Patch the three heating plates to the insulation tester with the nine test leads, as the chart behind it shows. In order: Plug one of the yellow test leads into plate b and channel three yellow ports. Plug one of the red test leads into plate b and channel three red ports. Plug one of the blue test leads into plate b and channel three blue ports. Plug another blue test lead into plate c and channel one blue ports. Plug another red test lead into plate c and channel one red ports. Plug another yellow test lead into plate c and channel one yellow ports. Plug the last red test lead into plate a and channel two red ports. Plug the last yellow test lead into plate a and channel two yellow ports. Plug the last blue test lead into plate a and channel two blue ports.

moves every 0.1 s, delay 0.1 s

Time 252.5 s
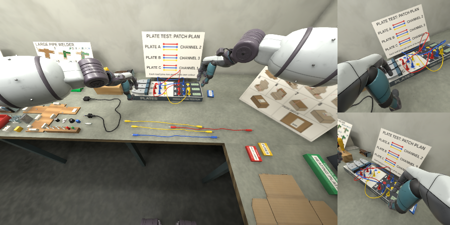C552 R549592375475597495482500598014t521534653i523582655m509554593e652535271 L452611372523597505490507401030t524476634i523405641m509445593e342541278

R516507458500501493500 L486519477500500507500t501490499i502509496
R515511461500501493500 L485516479501500507500t500495499i501510499
R514519464500500492500 L485519478500500507500i501505500
R511528468500500493500e508506483 L486519478500500507500t500501500i500504500
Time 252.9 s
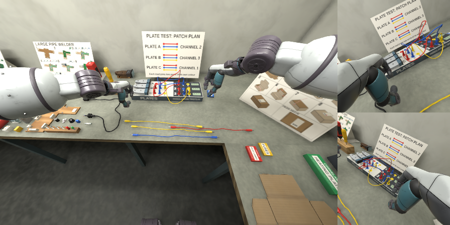C552 R555595358484599496483501599014t521534653i523582655m509554593e658536260 L446617364514599506489508401015t524466633i526417635m509445593e339542272

R509533472500500493500e506507487 L485518479500499507500t500501500i500502500
R509537474500501493500e506507489 L486517479500500506500t500498500
R509538475500501493500 L486518479500500506500t500499500i500502500
R508534477500501494500 L488516481500500506500t501495498i501506498m500501497
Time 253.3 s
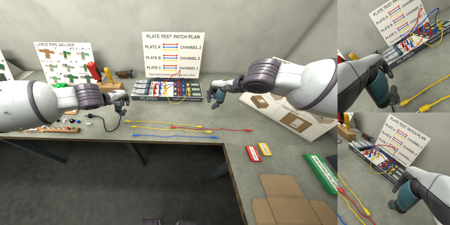C552 R559610346494600497484502599014t521534653i523582655m509554593e661539254 L438626354504600507488507401013t524466633i526419635m509445593e336544266

R507531479500500495500 L489513484500499506500t500499500i500500501m500501500e497501493
R506526483500500496500 L491511487500499505500i500498501e498500495
R505520487501500496500 L493508490500500503500t500501501e499498496
R503512492 L497506494i500499500e500501498
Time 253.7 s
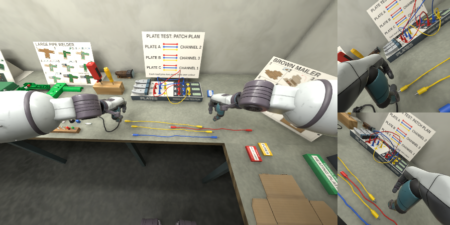C552 R562622339501600498485502599014t521534653i523582655m509554593e661543252 L434631348498600507489507401011t524464633i526420636m509446593e335545264

L499502498
hold
hold
hold
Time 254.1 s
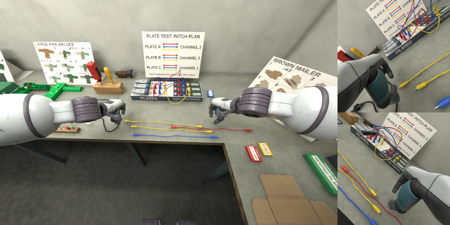C552 R562623338502600498485502599014t521534653i523582655m509554593e662543251 L434631348498600507488507401011t524464633i526420636m509446593e335545263

hold
hold
R500501501
hold
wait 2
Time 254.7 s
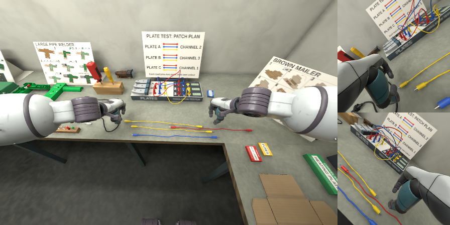C552 R562623338502600498485502599014t521534653i523582655m509554593e661543252 L434631348498600507488507401011t524464633i526420636m509446593e335545263

L505510499500499501500
L509520499500498501500
L511527499500498500500
L508525500500498500500
L505521499
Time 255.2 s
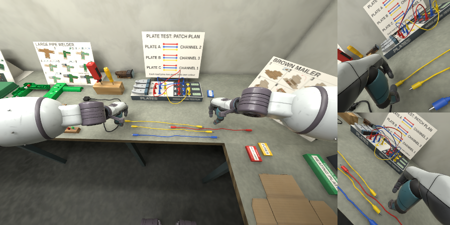C552 R562623338502600498485502599014t521534653i523582655m509554593e661543252 L437639347497600507491507401011t524464633i526420636m509446593e338549269

L502516499e504504507
L500509499
hold
hold
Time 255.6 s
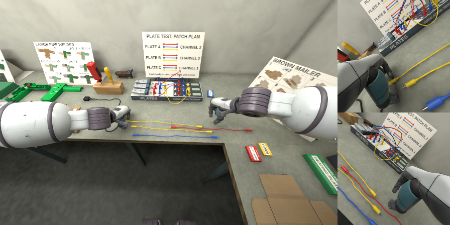C552 R562623338502600498485502599014t521534653i523582655m509554593e661544252 L438644348497600507491507401011t524464632i526420635m509446593e339550271

Lt500500501
hold
Lt500497501i500503500
Lt500496501i500505500
hold
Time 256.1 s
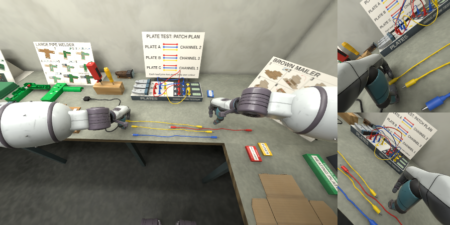C552 R562623338502600498485502599014t521534653i523582655m509554593e661544252 L438643347497600507491507401007t524462633i526422635m509446593e338550271

Li501505500
Li501505500
Lt500498500i500505500
Lt500497500i500504500
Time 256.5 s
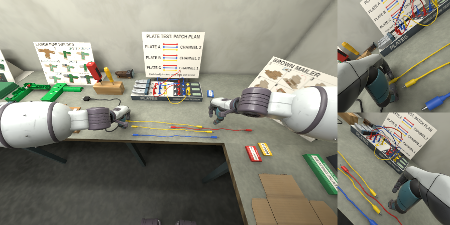C552 R562623338502600498485502599014t521534653i523582655m509554593e661544252 L438643347497600507491507401003t524460633i527427635m509446593e338550271

Lt500497501i500504501
Lt500500501i500501501
Lt501497498i501503498m500500499
Lt502492496i502508495m500500496
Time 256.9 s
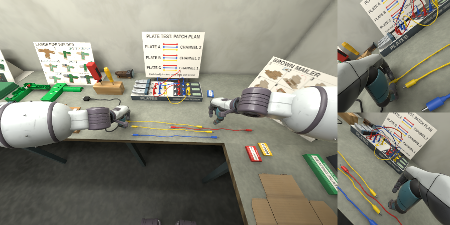C552 R562623338502600498485502599014t521534653i523582655m509554593e661543252 L438643348497600507491507401000t524458633i527430635m509446593e338550270

Lt502488494i502511493
Li502510495m500500496
L500502500t502488496i502511495m500500496
Lm500500496
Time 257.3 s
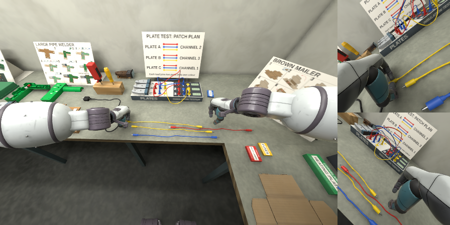C552 R562623338502600498485502599014t521534653i523582655m509554593e661543252 L438644348497600507491507401000t524456631i528431634m509446588e339551270

Lm500500496
Lm500500496
L500500500
L500487500m500500497
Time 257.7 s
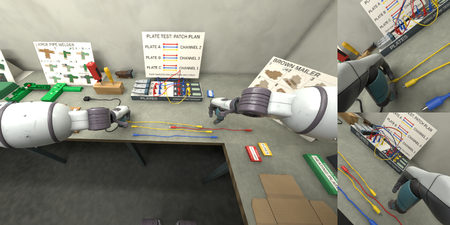C552 R562623338502600498485502599014t521534653i523582655m509554593e661544252 L438644348497600507491507401000t524456632i528431634m509446582e339551270

R500501500 L503471501
R500501500 L512458501m500499498
R500502499 L523455500e505486514
R500502500 L532455500500500500500e512486525
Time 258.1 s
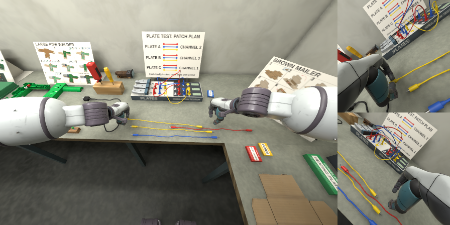C552 R562623338502600498485502599014t521534653i523582655m509554593e662544252 L442630347497600507491507401000t523456632i528431635m509445580e339547271

R501502500 L536455501500499500500
R501502501 L538456501
L538456500
R500501500 L538456500e523481536
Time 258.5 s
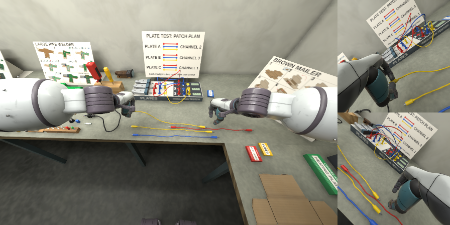C552 R562624338502600498485502599014t521534653i523582655m509554593e661544252 L457611347498600508492508401000t523456632i528431635m509445579e346542283

R500501500 L537456500
R500502500 L537456501
L537457500
R500502500 L538456501500499500500e531475534
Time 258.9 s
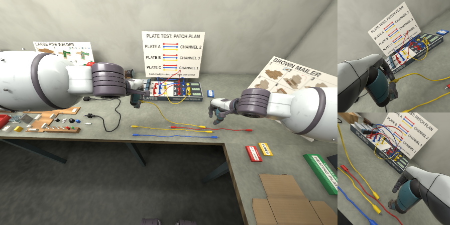C552 R562624338502600498485502599014t521534653i523582655m509554593e661544252 L470596347497600508492507401000t523456632i528431635m509445579e356534297

L538456501
R501502499 L538456500
L537457500e535473528
R500501500 L537456500e536471525
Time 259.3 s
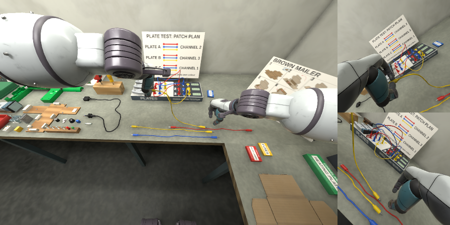C552 R563625338502600498485502599014t521534653i523582655m509554593e661544251 L487576346497600508493507401000t523456632i528431635m509445579e370523309

R500501500 L537457500e537472523
L535462500e534476520
R500503499 L532470500e533479517
L529475500
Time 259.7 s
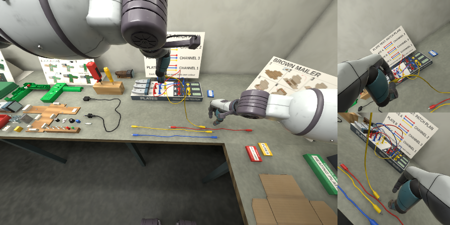C552 R563626338502600498485502599014t521534653i523582655m509554593e661544252 L499563346497600508493507401000t523456632i528431635m509445579e384513317

R500501500 L526478499
R500501500 L521481499
L516484499
R500501500 L512486500
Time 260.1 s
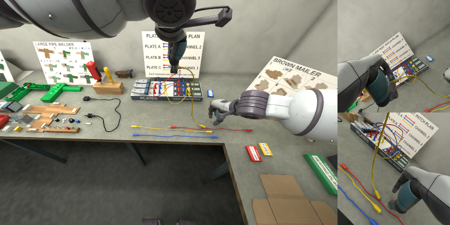C552 R562626338502600498485502599014t521534653i523582655m509554593e661545252 L509553345497600508493507401000t523456632i528431635m509445579e393508320

R500501500 L508488500
L505493500
hold
hold
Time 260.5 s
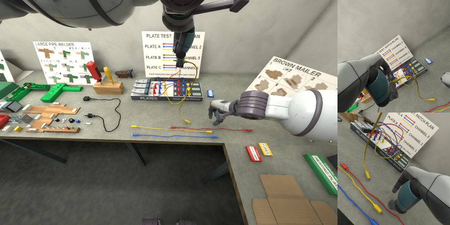C552 R563626338502600498485502599014t521534653i523582655m509554593e661545252 L512550345497600508493507401000t523456632i528431635m509445579e396506321

hold
hold
hold
hold
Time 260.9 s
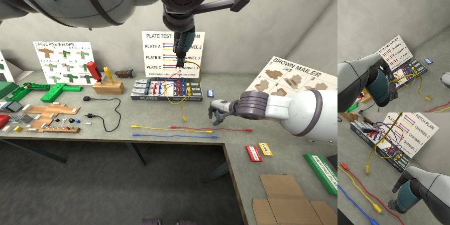C552 R563626338502600498485502599014t521534653i523582655m509554593e661545252 L512550345497600508493507401000t523456632i528431635m509445579e396506321

hold
hold
hold
hold
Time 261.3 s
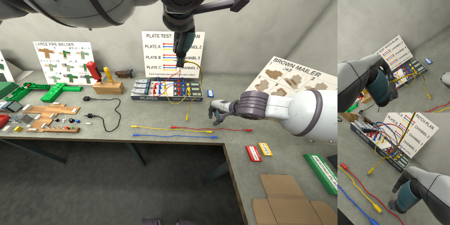C552 R563626338502600498485502599014t521534653i523582655m509554593e661545252 L512550345497600508493507401000t523456632i528431635m509445579e396506321

hold
hold
hold
Lt504489496i502512493m500499499
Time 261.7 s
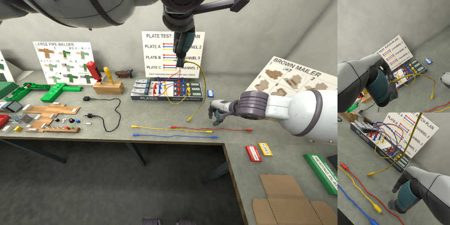C552 R563626338502600498485502599014t521534653i523582655m509554593e661545252 L512550345497600508493507401000t523456632i528431635m509445579e396506321

hold
hold
hold
R492500503 L490506502e490501495
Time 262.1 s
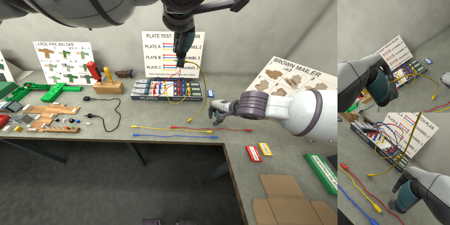C552 R563626338502600498485502599014t521534653i523582655m509554593e661545252 L512550345497600508493507401000t524456632i527431635m509444579e396506321

R483500506 L478511504
R474499509 L464510507
R469499510 L456505509
R467499511e481503535 L453501509e457509474
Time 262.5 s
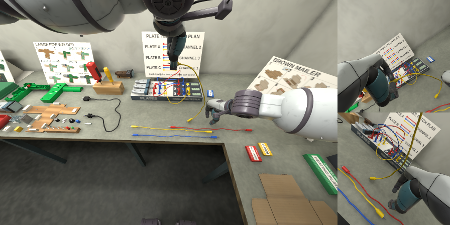C552 R554626341501600498485502599014t521534653i523582655m509554593e657546261 L500554348497600508493507401000t524456632i527431635m509444579e384510315

R467500510e479502536 L454501509e458508473
R468500510e478502535 L455501508e460507472
R468499510 L455501509499499500500
R470500510 L454501509
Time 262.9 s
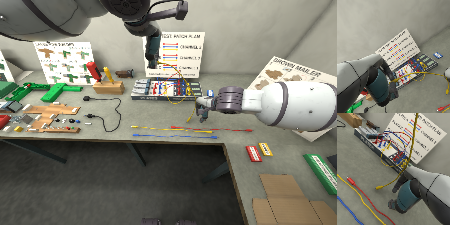C552 R542626345501600498485502599014t521534653i523582655m509554593e649547275 L484554351497600508493507401000t524456632i527431635m509444579e367514304

R474500509 L455501509
R479500507 L461501508e472509472
R484499505 L469501506e478505476
R491500503 L482500503
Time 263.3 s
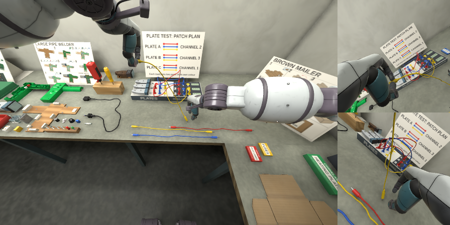C552 R533626349501600498485502599014t521534653i523582655m509554593e643549283 L468554355497600507494507400000t524456632i527431635m509444579e355518293

hold
R500500501500500500500
hold
R500500500 L500500500
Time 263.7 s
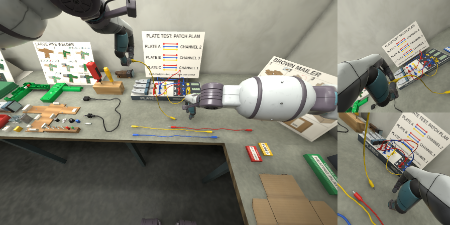C552 R531626349502600498485503599014t521534653i523582655m509554593e642549284 L464554356497600507494507400000t524456632i527431635m509444579e354518292

hold
hold
hold
R489503501500504498500 L500498500
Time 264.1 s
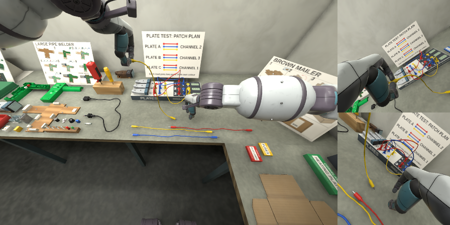C552 R531626349502600498485503599014t521534653i523582655m509554593e642549284 L464554356497600507494507400000t524456632i527431635m509444579e354518292

R477506501500508496500e473505528 L500496500
R466509502500511495500e456508540 L499496501
R462510503500512494500e450509542 L499496501
R463511503500512494500e449512539 L499496500
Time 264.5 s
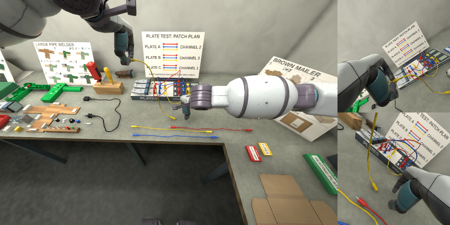C552 R522628350505600497496503600014t521534653i523582655m509554593e628553298 L464553356497600507494507400000t524456632i527431635m509444579e354517292

R469510502500510495500e455510531 L500495500
R477509501 L501495500
R483509500500502498500 L501496500
R490506500 L501497500
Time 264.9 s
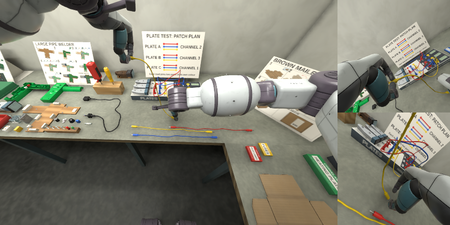C552 R510632351510599495508504600014t521534653i523582655m509554593e615556307 L464551356497600507494507400000t524456632i527431635m509444579e354517292

hold
hold
hold
R499501500499501497500
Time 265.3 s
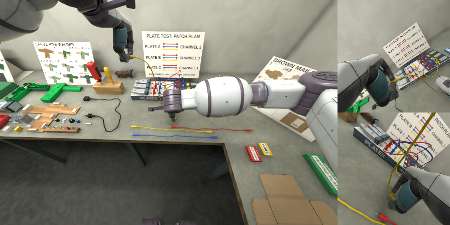C552 R509634351511599495508504600014t521534653i523582655m509554593e613557308 L464551356497600507494507400000t524456632i527431635m509444579e354517292

R498502500499503493500
R496502501498504490500
R496503501498504488500
R496502501498504489500
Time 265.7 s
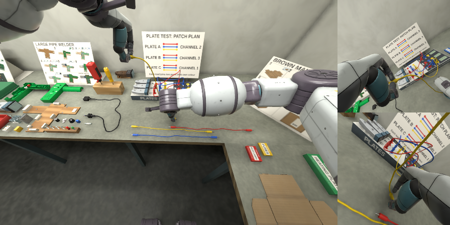C552 R508634351522597492513506599014t521534653i523582655m509554593e605557313 L464551356497600507494507400000t524456632i527431635m509444579e354517292

R497502500499503492500
hold
R500500499500500498500
Re497496502
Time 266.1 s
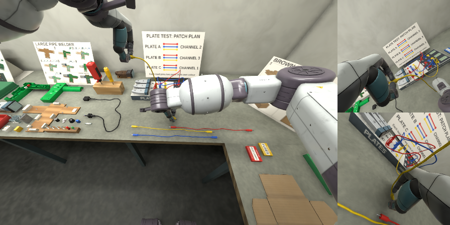C552 R508635351528595490517506598014t521534653i523582655m509554593e600557315 L464551356497600507494507400000t524456632i527431635m509444579e354517292

hold
hold
hold
hold
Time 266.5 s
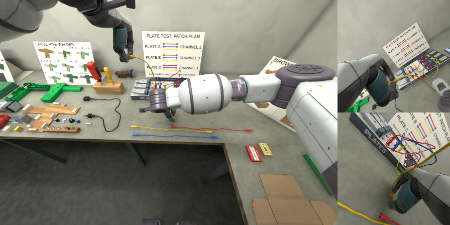C552 R507635351529595490516506598014t521534653i523582655m509554593e600556316 L464551356497600507494507400000t524456632i527431635m509444579e354517292

R500501501t500505500i500496500
R499501501t500507500i501495500
Ri501494500 Lt502490495i503512492
Rt500505500i501495500
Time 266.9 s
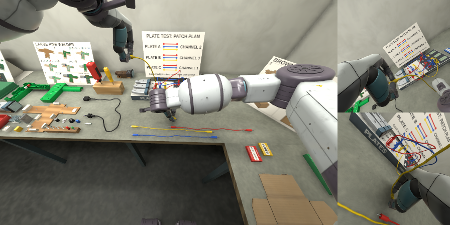C552 R507635351529595490516506599007t521539653i523578655m509554593e599556316 L464551356497600507494507400000t524456632i528431635m509444579e354517292

Rt500505500i500495500
Rt500505500i500495500
Rt500505500i501495500
Rt500503499i500497499
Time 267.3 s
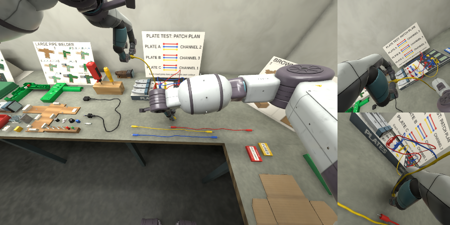C552 R507635351529595490516506599000t521544654i524573656m509554593e599556316 L464551356497600507494507400000t524455632i532432634m509444579e354517292

Rt501509497i502491497m500500497
Rt501514495i502486495m500499496
Rt502516494i503484494m500499496
Rt502516495i503483494m500500496
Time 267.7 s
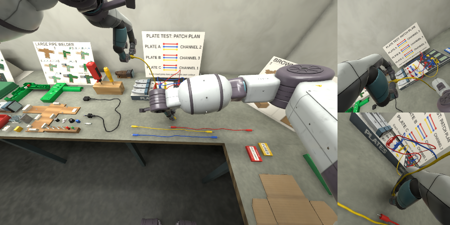C552 R507635351529595490516506599000t521546653i524572655m509554590e599556316 L464551356497600507494507400000t524455632i532432634m509444579e354517292

R500493500m500500496 L500509499
R500480500m500500496 L499524499t504490496i499512493
R501468501500500501500m500500496e506483500 L498541499
R503462501500500504500e513478497 L497551499
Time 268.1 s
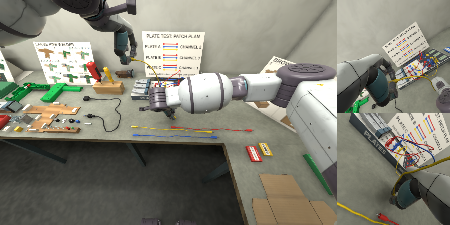C552 R507630351529595490516505599000t521546653i525571655m509554585e600553316 L464557356497600507494507400000t524455632i533432634m509444579e353521292

R508463501500499508500m500500496 L498556499
R514467501500497512500 L499557499e496523498
R518473501500496515500 L499557499i496512492e497522498
R519477501500496517500t503516495m500501498 L499556499e497523498
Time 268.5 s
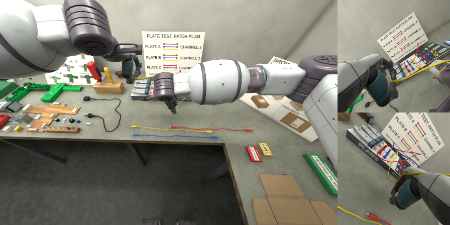C552 R511617352518598492513506599000t521546653i525571655m509554580e614547309 L463579356497600507494506400000t524455632i534433634m509444579e352530291

R519480500500496517500 L498558498t505489495e497527498
R518481501500496517500 L497557499501500500500e499526499
R518481502500497517500 L497557499e499525499
R518482501500497518500 L498557499i494511492e501525500
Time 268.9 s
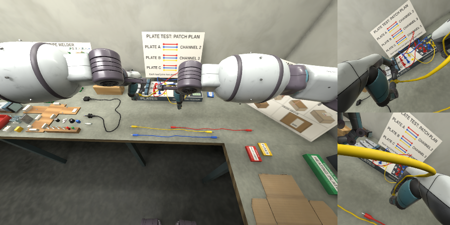C552 R518607352493599493505507600000t521546653i525571655m509555579e632547295 L462605355497600507494507400000t524456632i537434634m509444579e351540291

R519480503500496518500 L498556499e502524500
R519482501500496518500 L498557498e504525501
R518482502500496517500 L498554499t504488495i502510494e503525500
R517484502500496517500 L498551499e504525500
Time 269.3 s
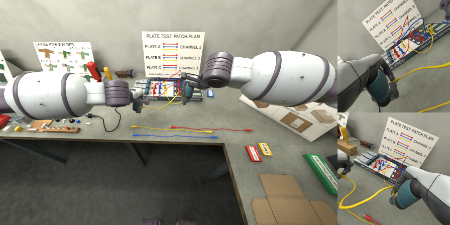C552 R523600352473596494499506600000t521546653i525571655m509555579e646547279 L462625355497600507494507400000t526456632i527432635m509444579e352550291

R515486502500497515500 L499544499e503520500
R512489502500498512500 L500535500e504516501
R508492501500499508500 L500522500e503510501
R504496501500499505500 L499511500
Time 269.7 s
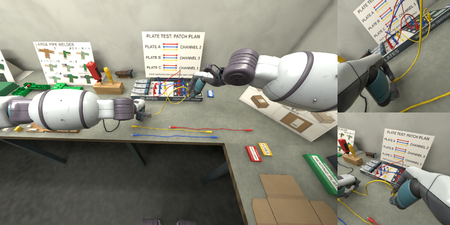C552 R528594353457590493493505600000t521546653i525571655m509555579e653548269 L461641355497600507494507400000t527456633i527432635m509444579e354557292

hold
hold
hold
Lt502491496i502508495
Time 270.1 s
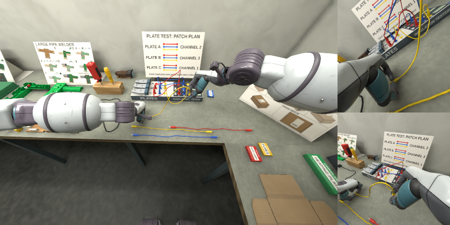C552 R529593353454589493493504600000t521546653i525571655m509555579e654548267 L461643355497600507494507400000t527456633i527432635m509444579e354557292

Lt501497499i501503499
Lt500501500i500499500
hold
Lt500501500
